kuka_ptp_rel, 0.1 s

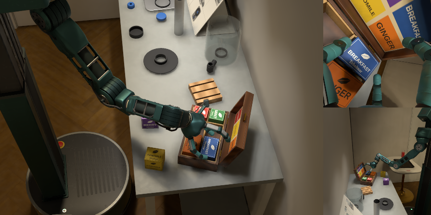R joints 46 35 75 40 -97 37, 567 -362 912, 64 -33 -69, -10 -93 35, 104, tips 0 -61 152, 52 30 153, -52 30 152. Torso joints 666. Base. Camera 234 -1182 2253, 11 60 -79, 98 -19 -1

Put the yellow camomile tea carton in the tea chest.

PTP_REL {A1 0.56, A2 -2.03, A3 4.91, A4 0.68, A5 0.79, A6 5.93}
GRIP(93.4)
SET_thumb({thumb_x 0.0, thumb_y -9.0, thumb_z 0.0})
SET_index({index_x 6.6, index_y 3.8, index_z 0.0})
SET_middle({middle_x -7.2, middle_y 4.5, middle_z 0.0})
